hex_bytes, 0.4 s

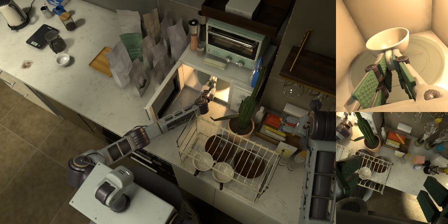R 337 848 357, 10 94 33, 89 7 -45, 112. L 113 1385 948, 34 29 89, 93 0 -36, 13. Camera 1460, -10 87 47, 99 12 0

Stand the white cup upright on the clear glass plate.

8018008008008008000027FC8008078077E280CA5B
